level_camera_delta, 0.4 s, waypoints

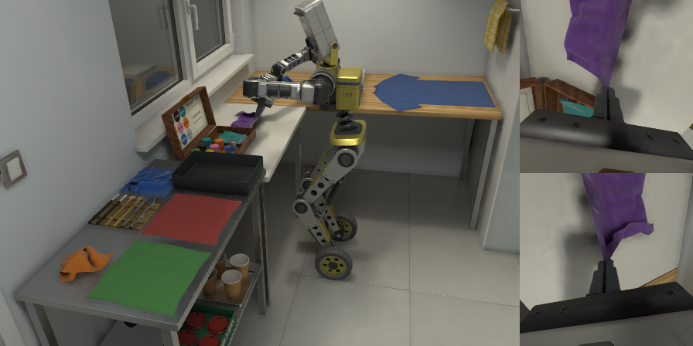R -2 865 2464, -36 93 10, -90 -38 24, 2. L -58 865 2257, -36 93 9, 89 38 -24, 2. Base. Camera 959, -3 48 88, 100 5 0

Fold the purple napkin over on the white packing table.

R543531489499501497499 L543532488498499497499 B500500500
